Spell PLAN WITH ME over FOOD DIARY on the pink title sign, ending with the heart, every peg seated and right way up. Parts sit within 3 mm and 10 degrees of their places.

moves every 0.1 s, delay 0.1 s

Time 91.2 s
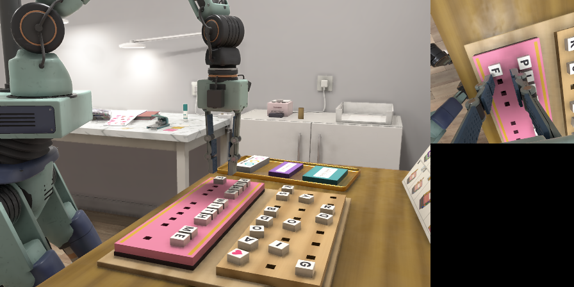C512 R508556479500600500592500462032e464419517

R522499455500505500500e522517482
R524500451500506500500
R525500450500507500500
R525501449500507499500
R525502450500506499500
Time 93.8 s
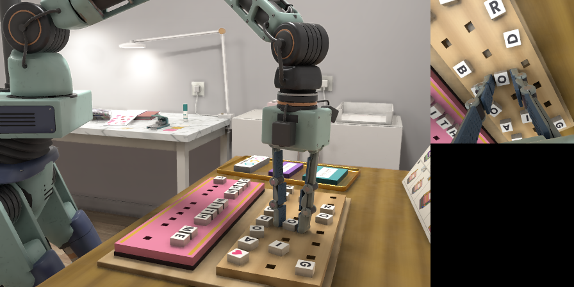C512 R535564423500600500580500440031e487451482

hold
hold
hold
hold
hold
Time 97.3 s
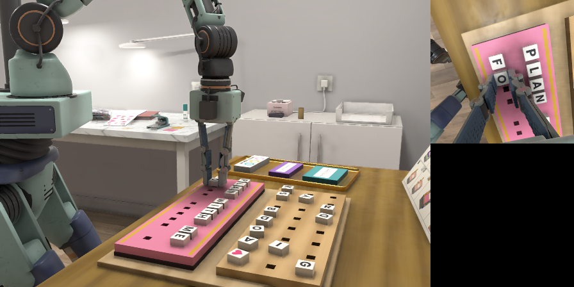C512 R503562477500600500593500463022e467421514

hold
R500507500
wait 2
R500503500
R500500500
R500499500
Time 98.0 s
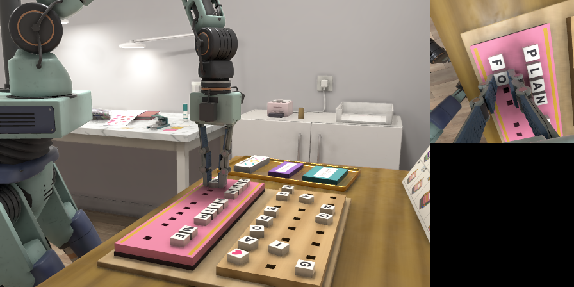C512 R503562477500600500593500463022e467421514

hold
hold
R500499500500500500510
R500500500
hold
hold
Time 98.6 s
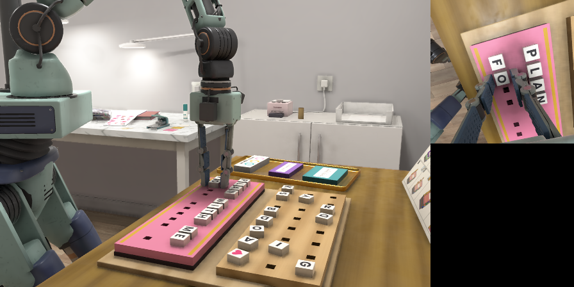C512 R503562477500600500593500463032e467421514

hold
hold
R500494500
R500488500
R501487498500501500500
R502488493500504500500
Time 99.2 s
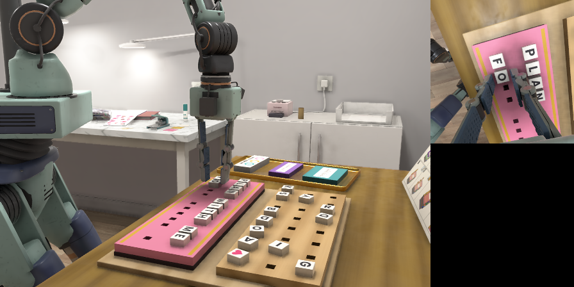C512 R503559477500600500593500463032e466420514

R505491481500512500500
R509494468500520500500
R513498456500528500500
R516499445500534500500
R517501439499538500500
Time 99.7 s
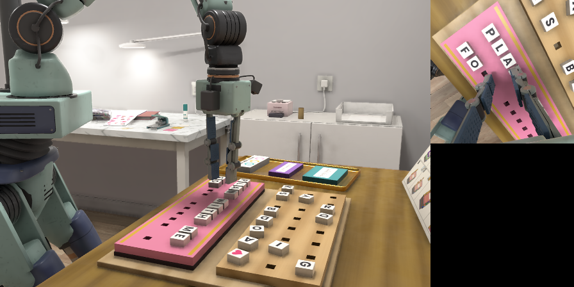C512 R508555460500600500574500432032e469422511

R517503439499538500500
R517504439499539500500
R517505440500538500500e524536470
R515506448499533499500
R512506456499528499500
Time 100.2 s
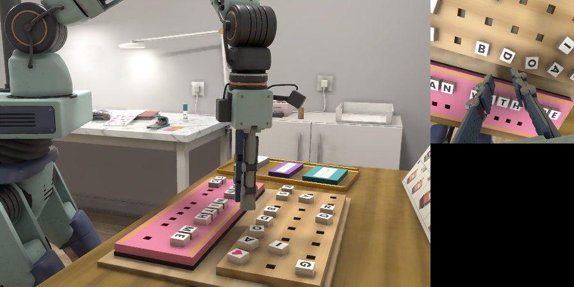C512 R517557427499600501511501401032e483439496

R508504472499518499500
R504503484499510499500
R502501494
hold
hold
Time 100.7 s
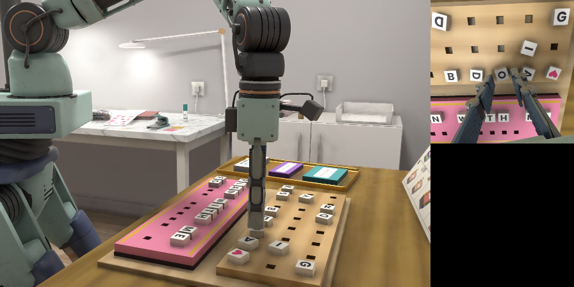C512 R520559416500600500486500401032e487448486

hold
R500507501
R500512501
R500512500
R500508499
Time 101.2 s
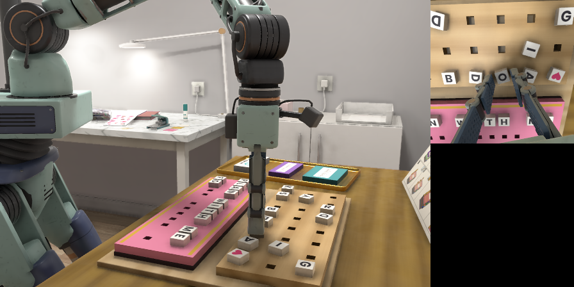C512 R520562416500600500487500401032e487449486

R500505500
hold
hold
R500500500500500500482
hold
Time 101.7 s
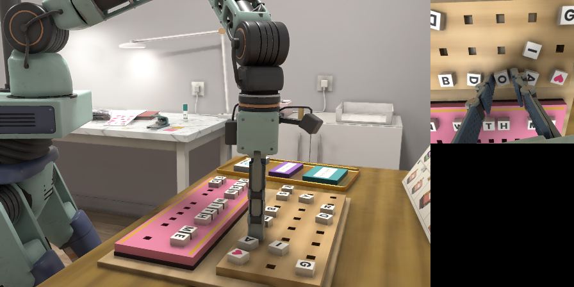C512 R520564416500600500487500401032e488451486

hold
hold
hold
hold
hold
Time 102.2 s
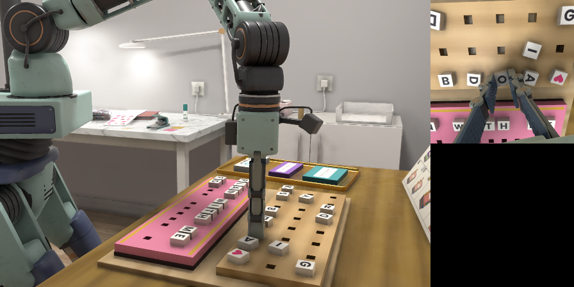C512 R520564416500600500487500401022e488451486

hold
R500496500500505500500
R500492500500510500500
R500488500500507500500
R500485500
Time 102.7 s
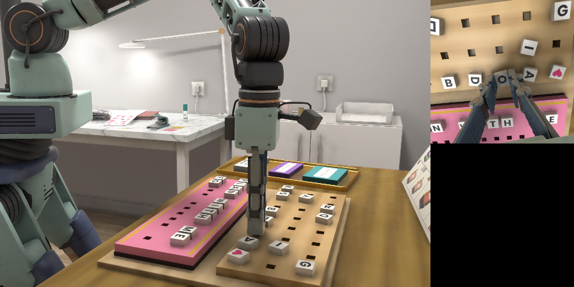C512 R520562416500600500478500402022e488450486

R499484504500497500500
R496486510500492501500
R492489521500484501500e494484518
R488492533500476500500e490478524
R485496543500468500500
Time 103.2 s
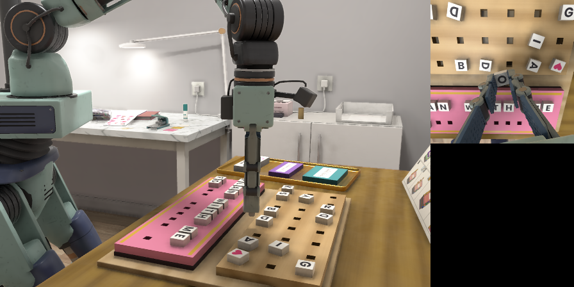C512 R517554423500600500495500400022e485443491

R482499549501463501500
R481501552501461501500
R481501552501461500500
R481502552500461500500
R482503549500463501500
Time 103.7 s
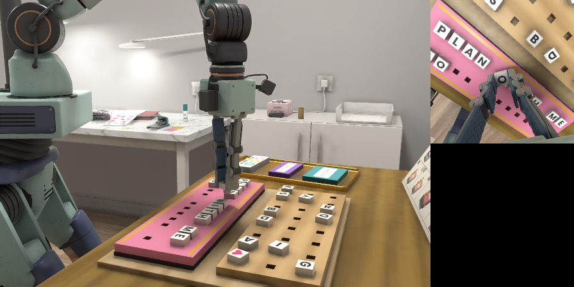C512 R508554450501600499561499421022e474427505

R484503545501466501500
R487503536501472501500
R491502524501481501500
R495502514501490500500
R498501505501496500500
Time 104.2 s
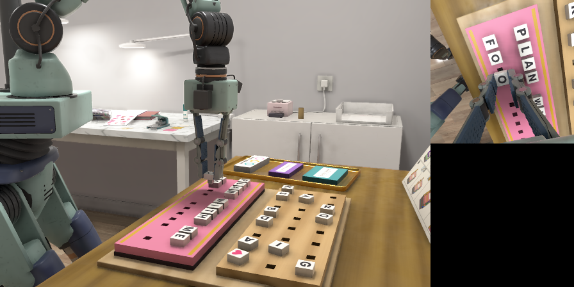C512 R501556470500600500592500462022e464417511

R500500501500499500500
hold
hold
R501505499
R501510498
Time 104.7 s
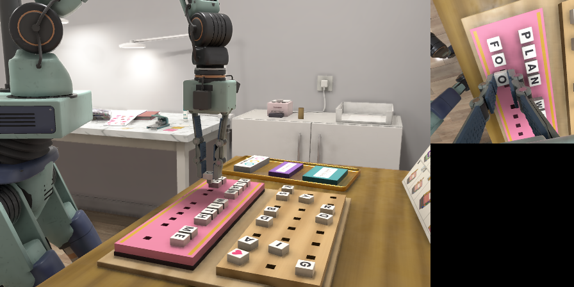C512 R500556471500600500593500464022e463417511

R501511499
R500509500e507506501
R500508500
R500508500
R500509500
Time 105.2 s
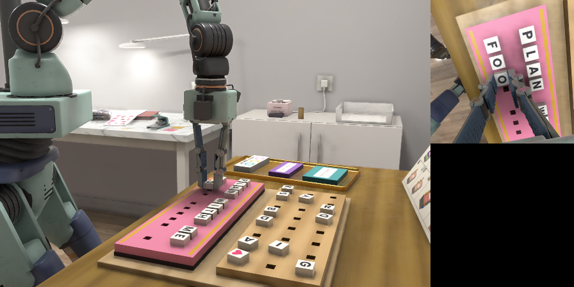C512 R501561470500600500593500464022e467420511

R500510500
R500508500
hold
hold
R500504500
R500501500
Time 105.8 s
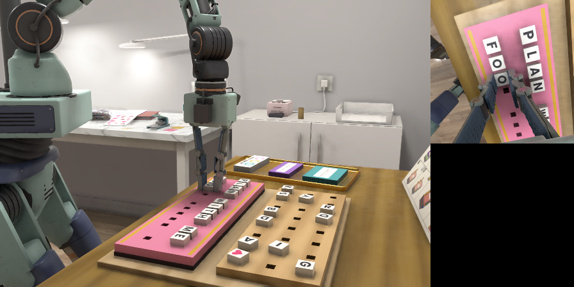C512 R501562470500600500593500464022e468421510

R500500500
hold
hold
R500500500500501500510
R500500500500501500509
R500500500500500500500
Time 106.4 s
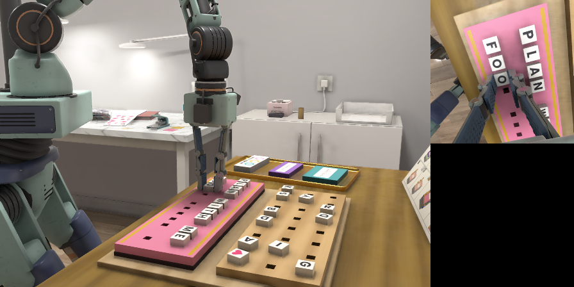C512 R501562470500600500593500463028e468421510

hold
hold
hold
R500494500
R500488500
R501487498500498500500
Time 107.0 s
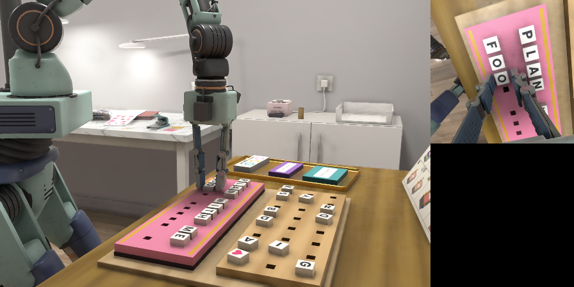C512 R501560470500600500593500463031e467420510

R503489495500495500500
R508491487500488500500
R512494478500479500500
R517498469500469500500
R521500462500462500500
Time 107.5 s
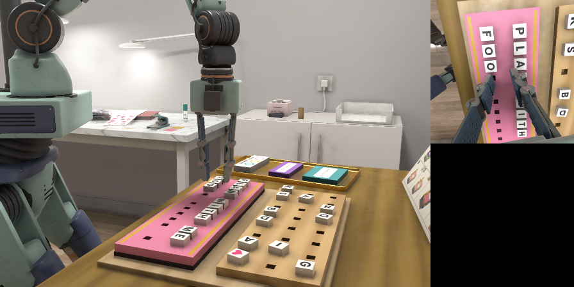C512 R505555463500600500599500488031e466418507

R524500457500459500500
R525502456501458500500
R525504457501457499500
R523506458500458499500
R521506463500463499500
